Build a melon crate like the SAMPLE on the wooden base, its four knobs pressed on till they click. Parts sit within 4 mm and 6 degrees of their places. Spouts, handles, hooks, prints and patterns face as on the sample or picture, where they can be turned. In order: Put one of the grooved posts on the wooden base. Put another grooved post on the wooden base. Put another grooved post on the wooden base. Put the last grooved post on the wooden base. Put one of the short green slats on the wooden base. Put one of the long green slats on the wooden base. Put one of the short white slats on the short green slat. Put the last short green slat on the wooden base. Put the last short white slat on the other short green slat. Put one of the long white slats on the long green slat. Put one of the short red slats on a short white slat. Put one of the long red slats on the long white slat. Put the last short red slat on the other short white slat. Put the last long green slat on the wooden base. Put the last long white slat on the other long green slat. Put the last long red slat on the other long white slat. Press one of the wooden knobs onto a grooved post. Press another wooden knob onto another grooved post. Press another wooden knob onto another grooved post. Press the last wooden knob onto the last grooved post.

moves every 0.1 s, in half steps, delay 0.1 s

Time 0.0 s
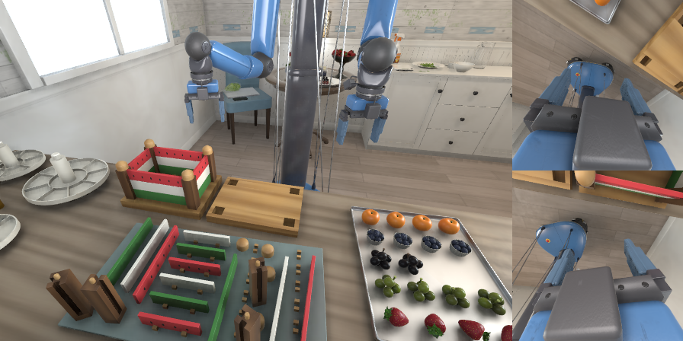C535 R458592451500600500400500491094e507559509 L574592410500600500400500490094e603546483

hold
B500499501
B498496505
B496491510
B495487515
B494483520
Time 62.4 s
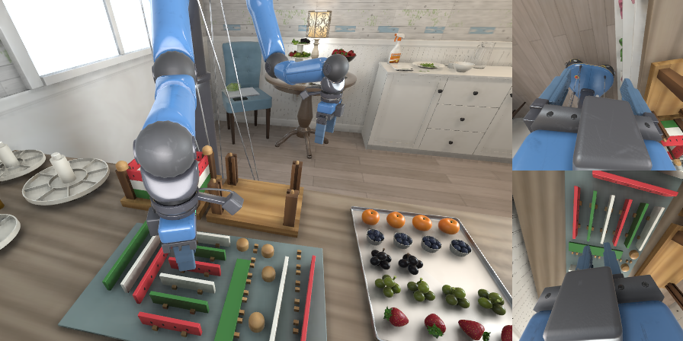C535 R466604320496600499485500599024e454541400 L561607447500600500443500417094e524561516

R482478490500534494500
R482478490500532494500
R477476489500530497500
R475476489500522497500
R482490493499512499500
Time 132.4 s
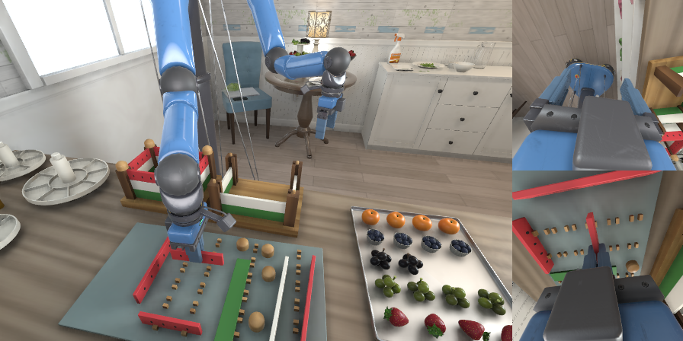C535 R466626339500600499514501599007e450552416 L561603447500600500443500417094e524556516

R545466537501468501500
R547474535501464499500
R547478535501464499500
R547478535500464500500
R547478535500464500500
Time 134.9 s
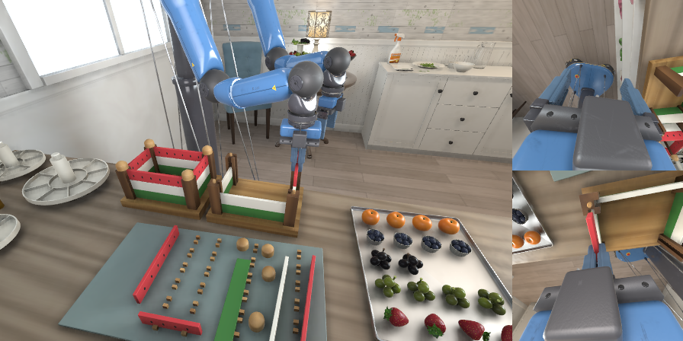C535 R527601388500600500402501522007e470560441 L562603447500600500443500417094e524556516

hold
hold
R500504500500498500500
R499508499501498501500
R497512500
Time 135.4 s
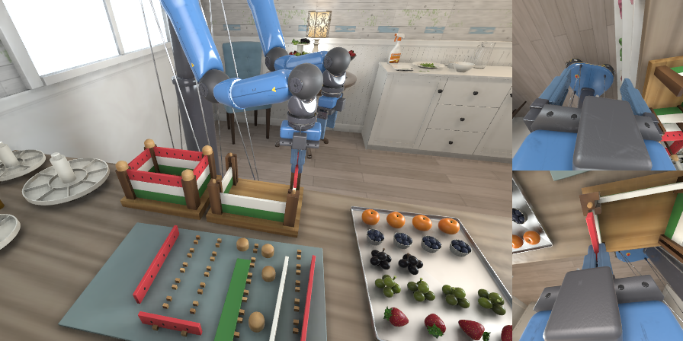C535 R527602387501600500402501521007e470560441 L562603447500600500443500417094e524556516

R500512500
R500514500
R499512501
R499508501
hold
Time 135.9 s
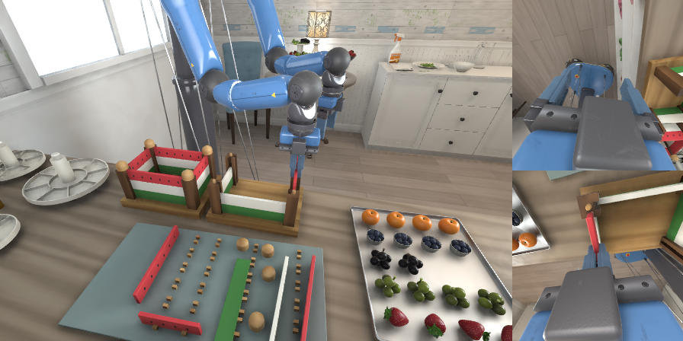C535 R527605387500600501402500521007e470560441 L561603447500600500443500417094e524556516

hold
hold
R500510500
R500520500
R499526501
R499528501
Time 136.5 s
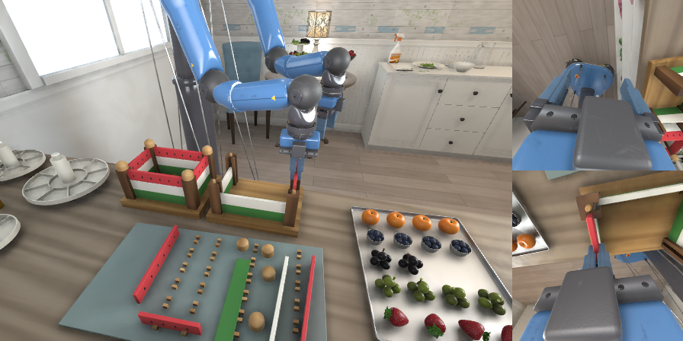C535 R527608387500600501402500521007e469560441 L561603447500600500443500417094e524556516

R500522500
R500514500500500500513
R500506500
hold
hold
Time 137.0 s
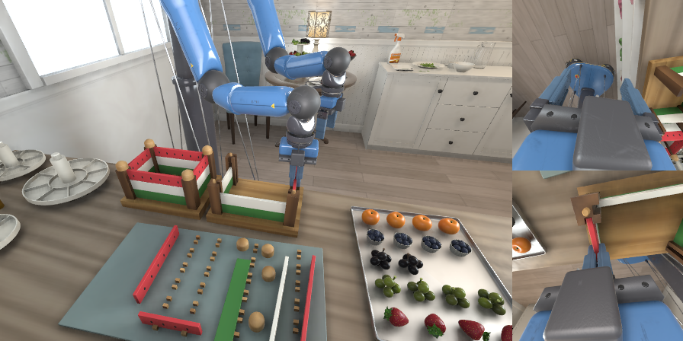C535 R527613387500600501402500521007e469560442 L561603447500600500443500417094e524556516

hold
hold
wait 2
R500480500
R499458501
R493446499
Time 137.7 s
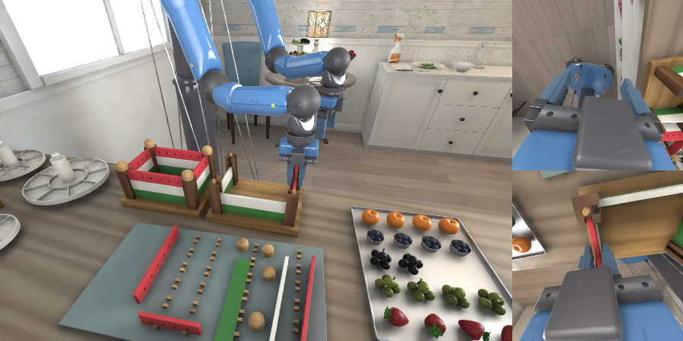C535 R527611387500600501402500521020e469560442 L562603447500600500443500417094e524556516

R482448493500500500504
R458466483
R432488472
R414508465
R404520460
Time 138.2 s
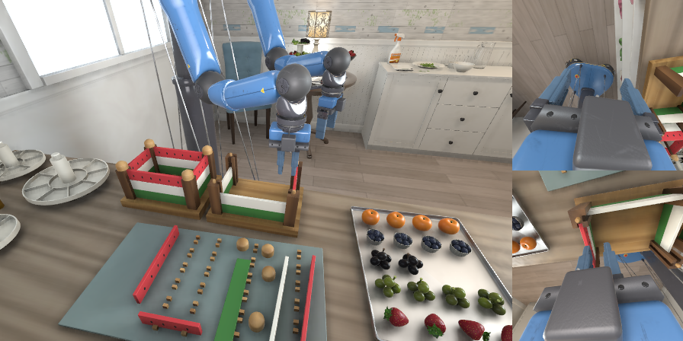C535 R518601383500600500402500521024e466561441 L562603447500600500443500417094e524556516

R401524460
R402524462500498500500
R402524462
R402524459
R402526459
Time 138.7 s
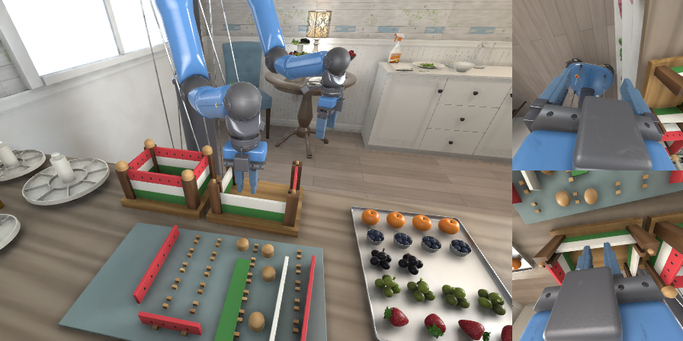C535 R491607372501600501402501520024e454564441 L561603447500600500443500417094e524556516

R402526462
R402524462
R402524462
R402524459499498501500
R404524460
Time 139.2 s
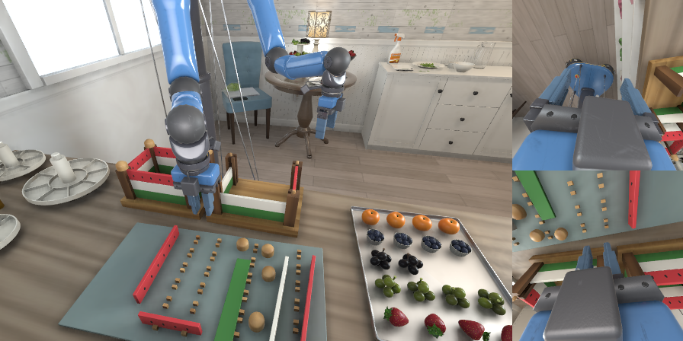C535 R464615361501600501402501520024e446564438 L561603447500600500443500417094e524556516

R417524465
R434524473
R458522483
R480518492
R494510497
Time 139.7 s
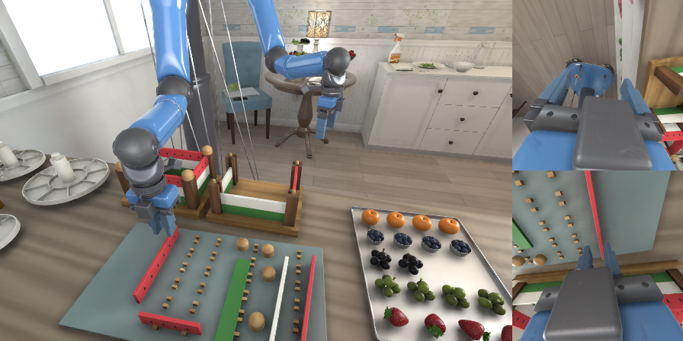C535 R443622352501600501402501519024e441562432 L561603447500600500443500417094e524556516

hold
hold
hold
hold
R500514503
R500530503
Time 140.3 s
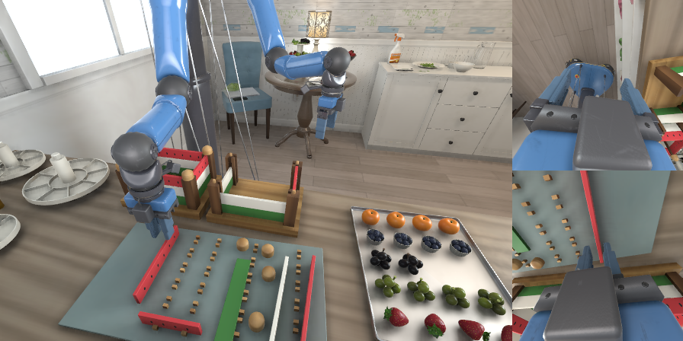C535 R442623352500600501402500519024e441562431 L561603447500600500443500417094e524556516

R500542503
R500544500
R500536500
R500522500
R499510501
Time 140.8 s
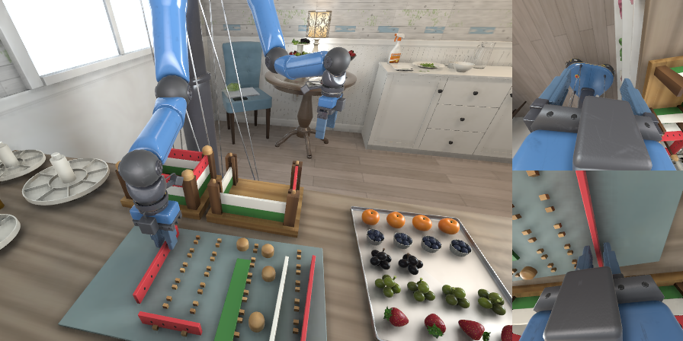C535 R442633352500600501402500519024e441561431 L562603447500600500443500417094e524556516

R500502500
hold
R501500501499500499476
hold
hold
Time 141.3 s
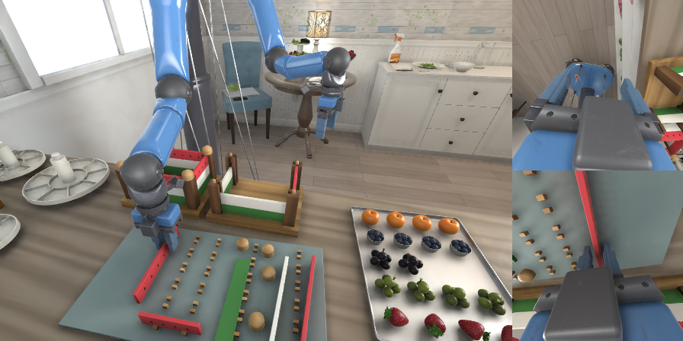C535 R443635352501600500402501519024e441561431 L562603447500600500443500417094e524556516

hold
hold
hold
hold
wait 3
R506482503500502500500
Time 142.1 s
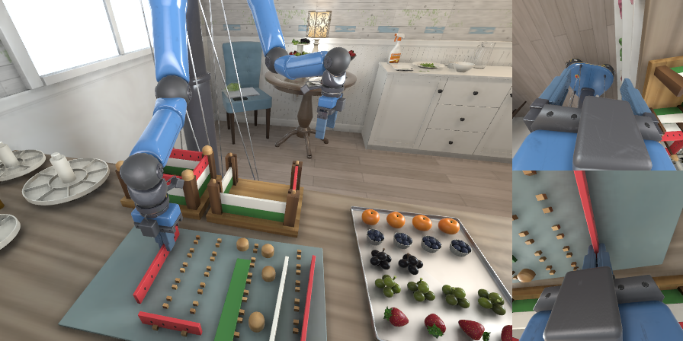C535 R443635352501600500402501519007e441561431 L561603447500600500443500417094e524556516

R517466506500506500500
R531460511500518500500
R544460516500528500500
R548466517500532500500
R547472516500534500500
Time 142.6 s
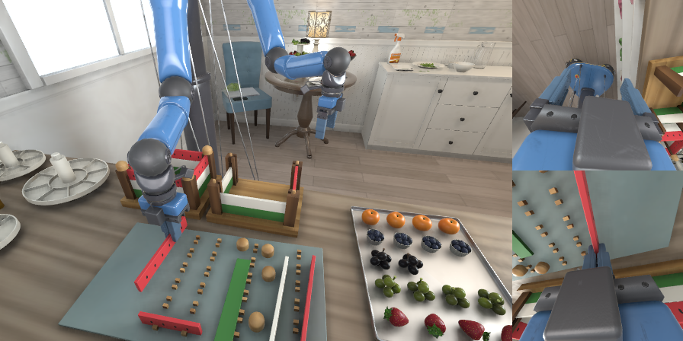C535 R449627354501600500405501532007e443563434 L561603447500600500443500417094e524556516

R544476516500536500500
R542476514501536499500
R542476514501536499500
R544476516500536500500
R544476516500536500500
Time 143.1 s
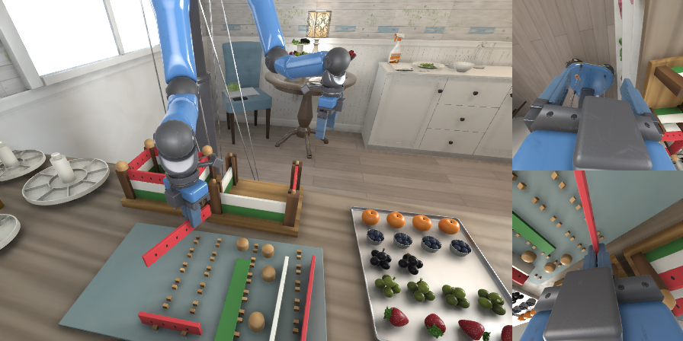C535 R461620359501600500422501562007e446564437 L561603447500600500443500417094e524556516

R544476516500536500500
R544476516500536500500
R544476516500536500500
R544476516501534499500
R545476514501534499500
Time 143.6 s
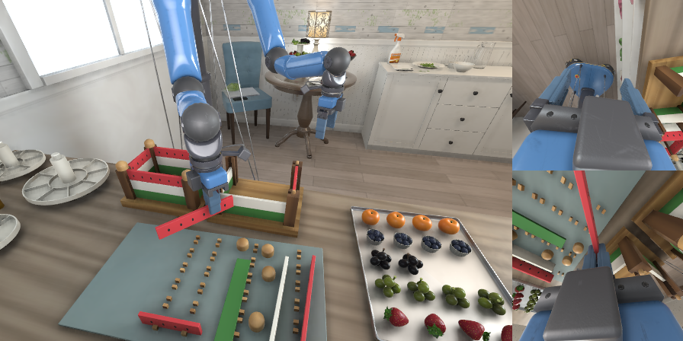C535 R474613363500600499448501585007e450564439 L562603447500600500443500417094e524556516

R542476514500536500500
R542476514500536500500
R544476516500536500500
R545474514500536500500
R545474514500536500500
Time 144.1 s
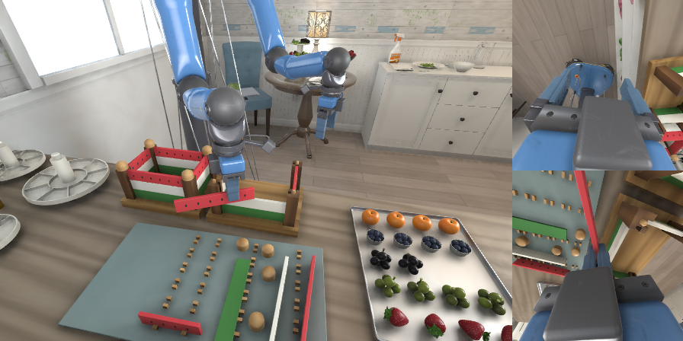C535 R486606367500600500479500598007e454564439 L561603447500600500443500417094e524556516

R544476516500536500500
R544478516500534500500
R547478516500534500500
R551480517500530500500
R551488517499522499500
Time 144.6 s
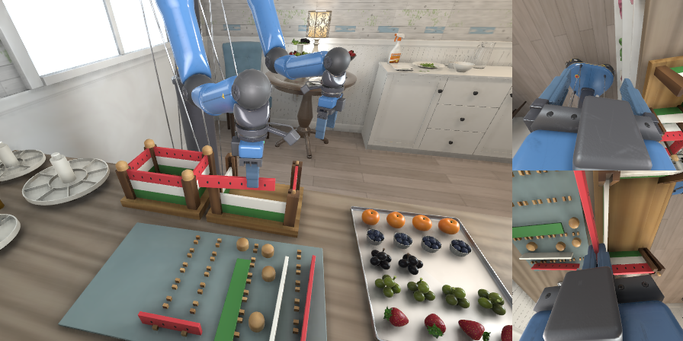C535 R499600372500600500514501599007e459562438 L561603447500600500443500417094e524556516

R535502513
R516514507501504499500
R504512501
R500504500500500500500
hold
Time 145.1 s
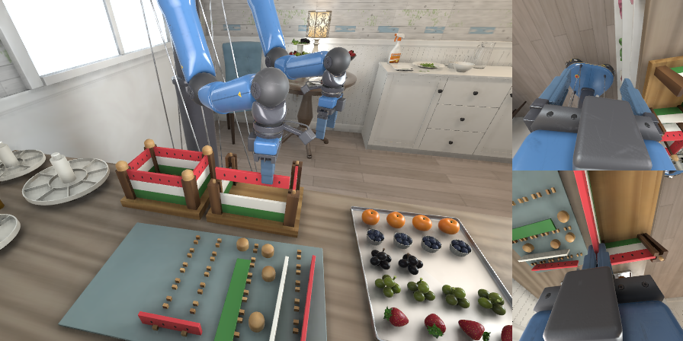C535 R507601374500600500524500597007e462561438 L562603447500600500443500417094e524556516

hold
R503504500
R504510499500498500500
R503512497
R501512499
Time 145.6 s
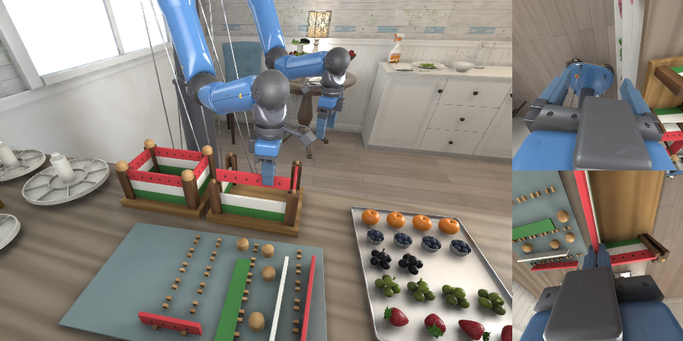C535 R507602374500600500524500597007e462561438 L562603447500600500443500417094e524556516

R500512500
R499514501
hold
hold
hold
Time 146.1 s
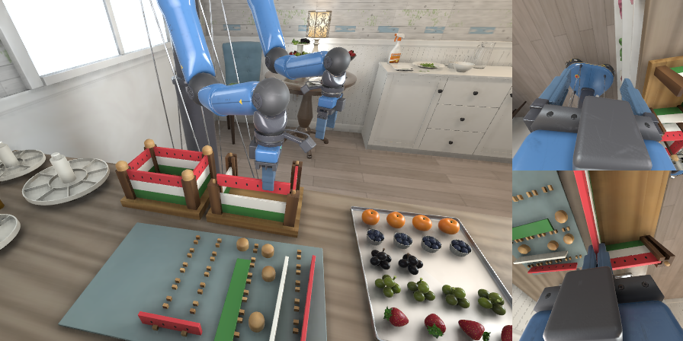C535 R508605374500600500523500597007e462562438 L561603447500600500443500417094e524556516

R500500500
R500502500
R500510500
R500520500
R500526500
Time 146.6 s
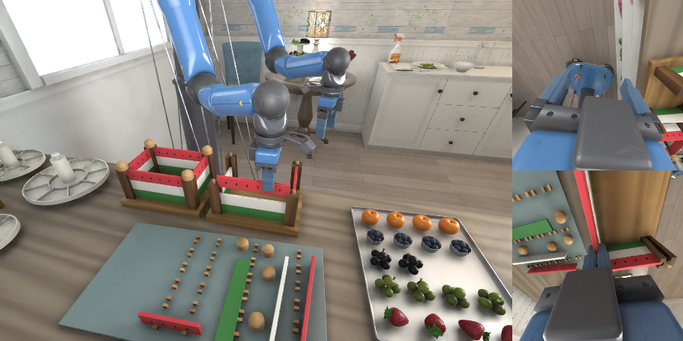C535 R508607374500600500523500597007e462562438 L561603447500600500443500417094e524556516

R499528501
R499522501
R500514500500500500513
R500506500
hold
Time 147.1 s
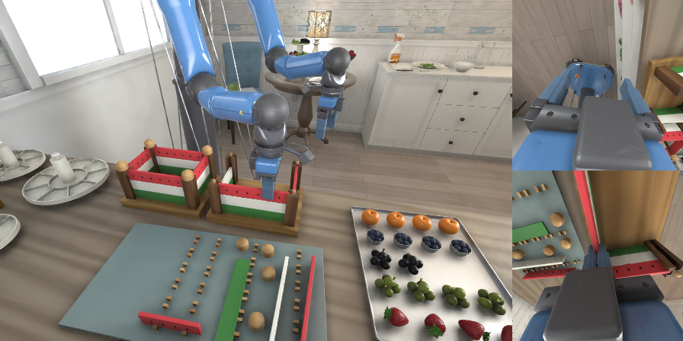C535 R508613374500600500523500597007e461562439 L561603447500600500443500417094e524556516

hold
hold
hold
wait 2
R499480499
R496460496500496500500
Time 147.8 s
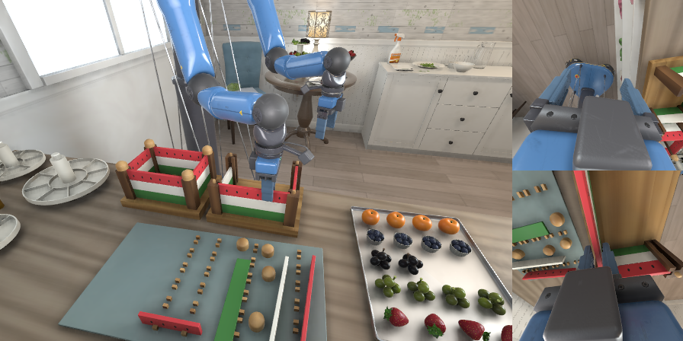C535 R507613374500600500523500597020e461562439 L561603447500600500443500417094e524556516

R487452484501484501500
R477454475500474503504
R476464470500468503500
R479476473501466504500
R480482475500464506500
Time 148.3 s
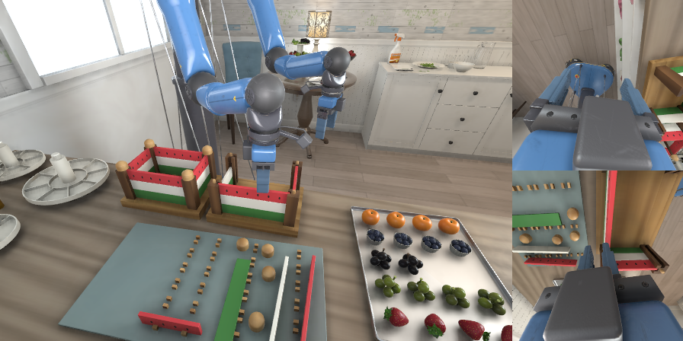C535 R503601368498600500502500600020e462560435 L561603447500600500443500417094e524556516

R479486476500464506500
R480488477500464506500
R479488476499464504500
R479488476499464504500
R482490476499464504500
